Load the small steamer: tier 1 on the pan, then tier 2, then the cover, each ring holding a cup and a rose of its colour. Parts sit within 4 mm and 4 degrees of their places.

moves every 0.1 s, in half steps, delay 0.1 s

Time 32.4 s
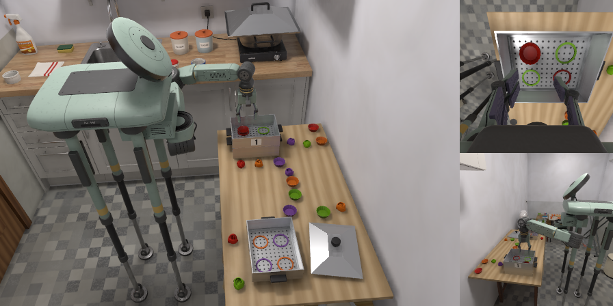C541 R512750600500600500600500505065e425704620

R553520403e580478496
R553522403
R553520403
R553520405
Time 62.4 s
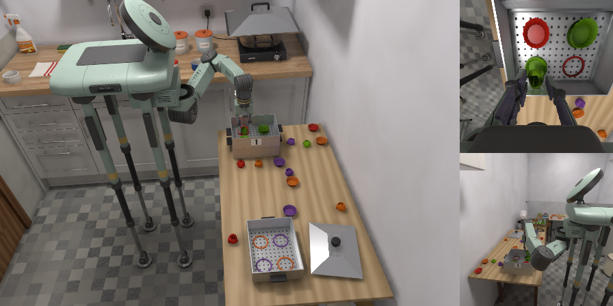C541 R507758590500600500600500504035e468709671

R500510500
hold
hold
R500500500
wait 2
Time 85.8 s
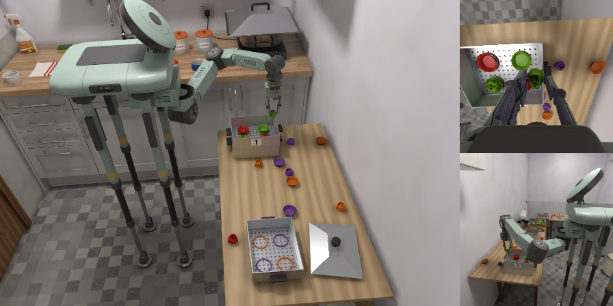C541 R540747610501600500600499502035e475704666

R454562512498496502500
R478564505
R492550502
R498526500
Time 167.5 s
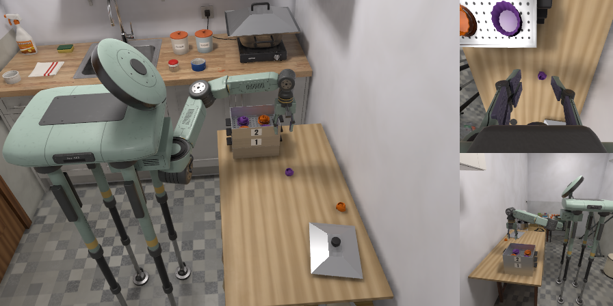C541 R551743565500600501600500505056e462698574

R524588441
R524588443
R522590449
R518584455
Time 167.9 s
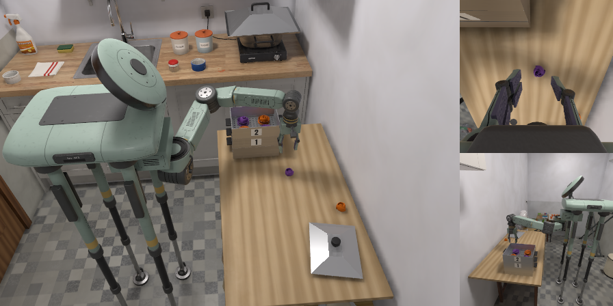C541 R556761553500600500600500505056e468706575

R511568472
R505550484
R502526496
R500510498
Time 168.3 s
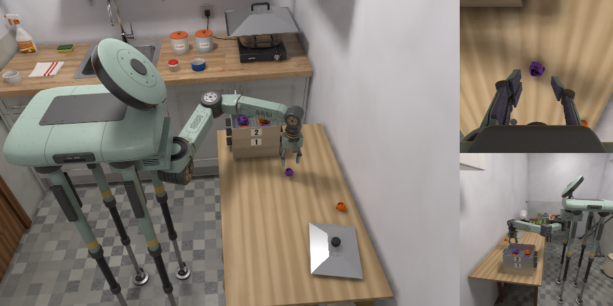C541 R558774548500600500600500505056e472712575

hold
hold
hold
R502528502
R504556502500500500497
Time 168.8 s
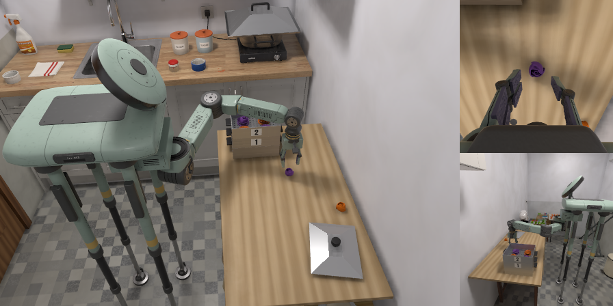C541 R558775548500600500600500505056e472713575

R502566502
R502550500500500500493
R500526500
R500512500
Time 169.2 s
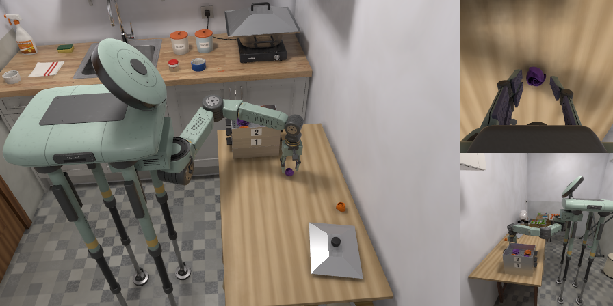C541 R558786548500600500600500505050e472718576

hold
hold
R500500500500500500485
hold
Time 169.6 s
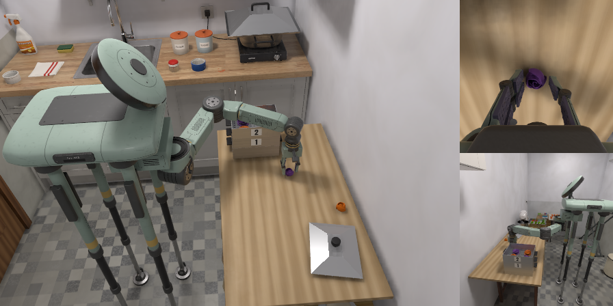C541 R558787548500600500600500505048e472719576

hold
hold
hold
hold
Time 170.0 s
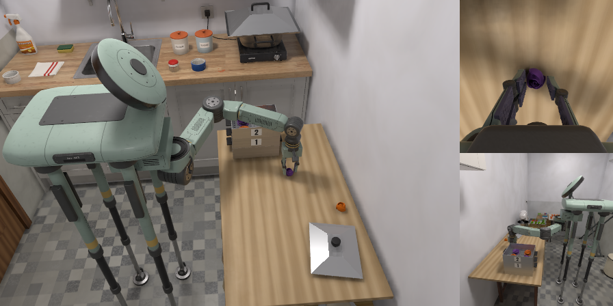C541 R558787548500600500600500505038e473719576

hold
hold
R498472504
R496442510
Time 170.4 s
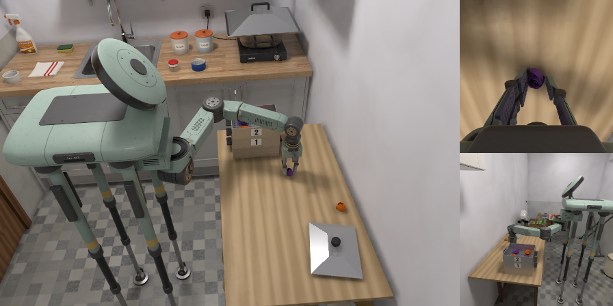C541 R558787548500600500600500505035e473719576

R487414522
R481404531
R477398539
R477398543
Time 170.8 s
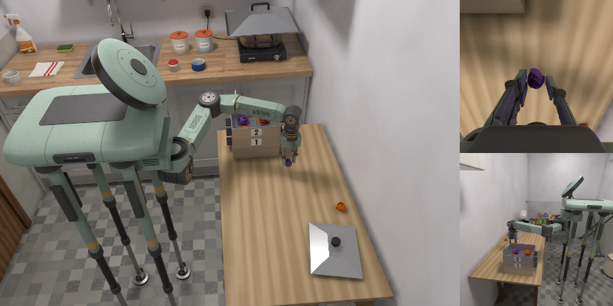C541 R556772552500600500600500505035e469711576

R476402545
R474402547
R472404547
R470406551
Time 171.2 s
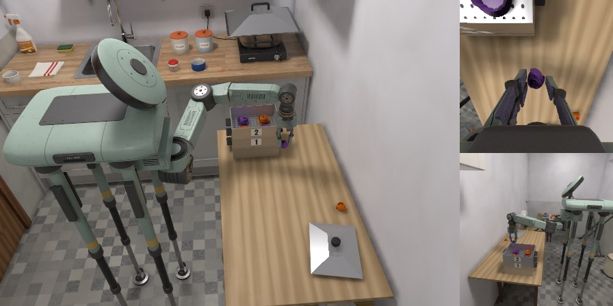C541 R551751561500600500600500505035e462702576

R466418561
R460432573500500500500
R453458584
R447478592
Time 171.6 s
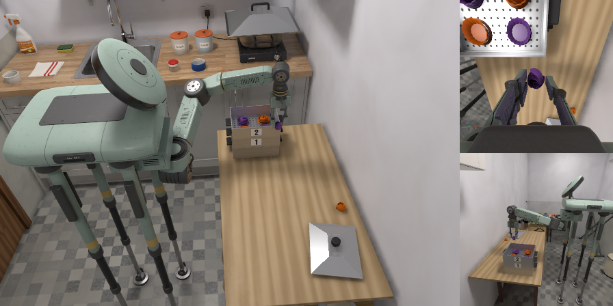C541 R544734573500600500600500505035e456696575

R451500584
R462516569
R479540541
R491560518
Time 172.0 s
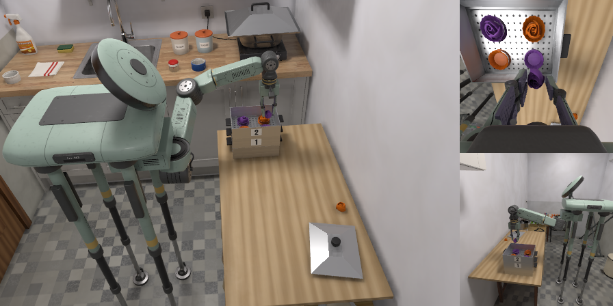C541 R534733590500600500600500505035e448697577

R498562504
R500548500
R500526498
R500510498
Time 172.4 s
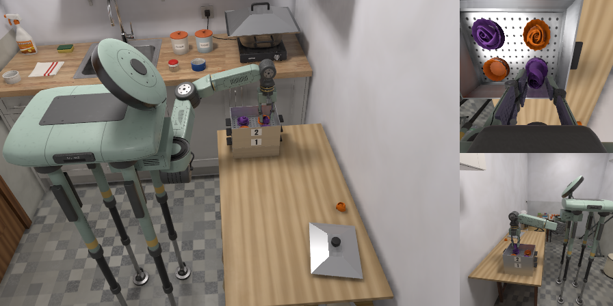C541 R533744593500600500600500505035e446703579

hold
hold
R500518500
R500538500
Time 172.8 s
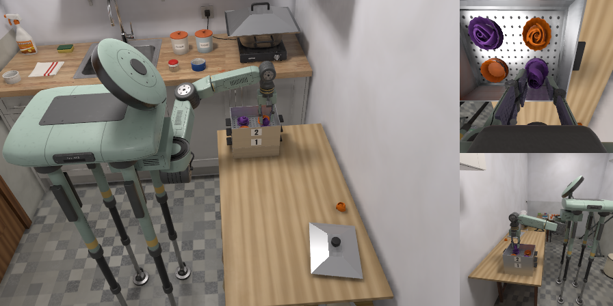C541 R533745592500600500600500505035e445703579

R500544500
R500534500
R500524500
R500518500
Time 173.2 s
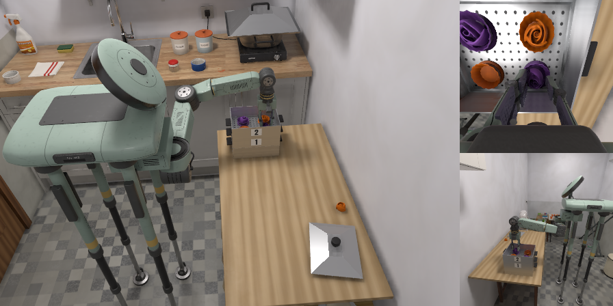C541 R533754592500600500600500505035e445707580

R500508500
R500504500500500500513
hold
R500500500
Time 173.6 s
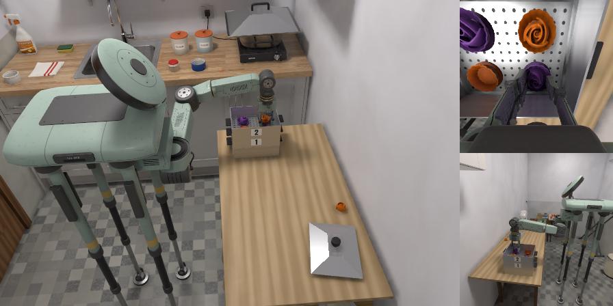C541 R533755592500600500600500505038e444708580

hold
hold
hold
R500472500
R502442500
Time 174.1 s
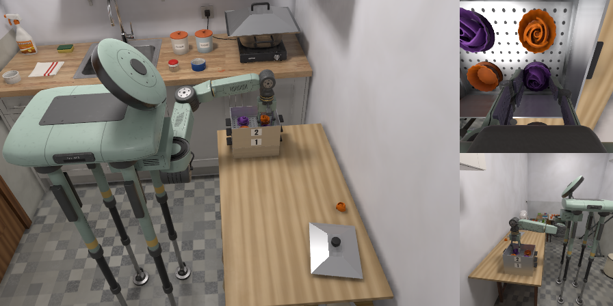C541 R533755592500600500600500505048e444708580

R506416490
R515410478
R534430455
R548464436
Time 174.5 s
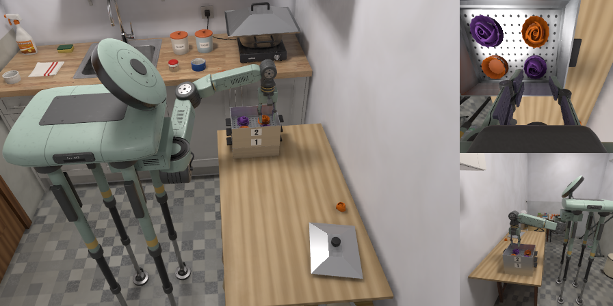C541 R534740590500600500600500505048e447701578

R559498418
R563520414
R563530414
R563532416
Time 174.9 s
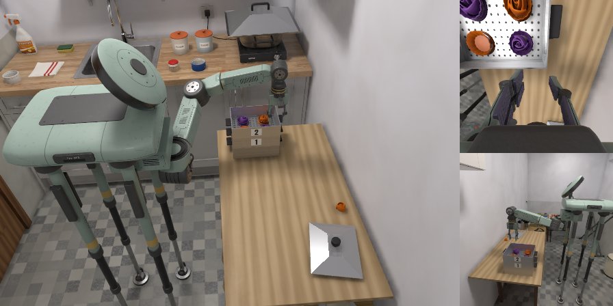C541 R545738575500600500600500505048e458698575

R563532412
R561534414
R563534414e565502474
R563532416e567504470
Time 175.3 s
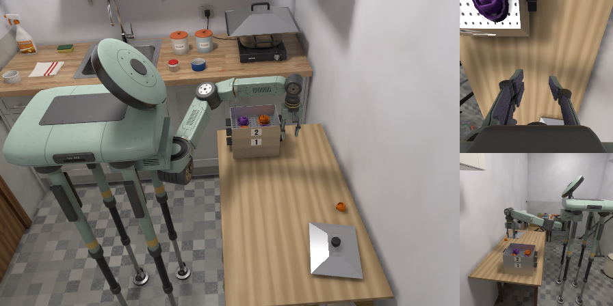C541 R558744557500600500600500505048e471700572

R563530414
R563532414500500498508
R563534414
R561532416
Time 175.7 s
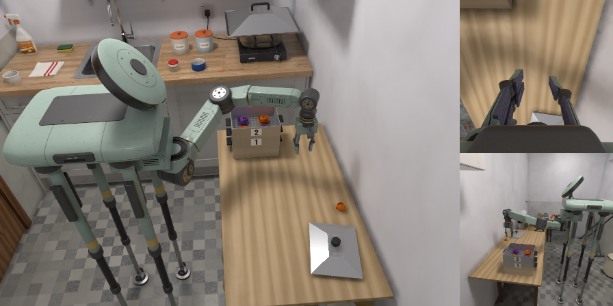C541 R571751540500600500600500505049e485701565

R561532416
R563532414
R563534414498500500500
R563532414
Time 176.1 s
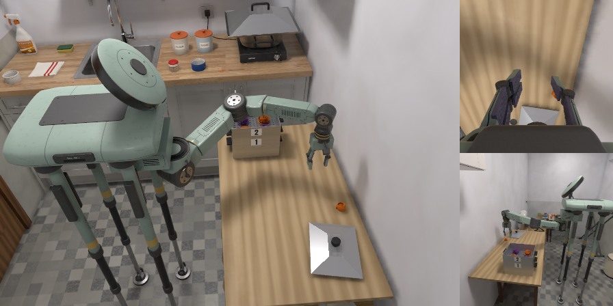C541 R584758522500600500600500505056e500705555

R561532416
R561536416
R559542420
R552546430
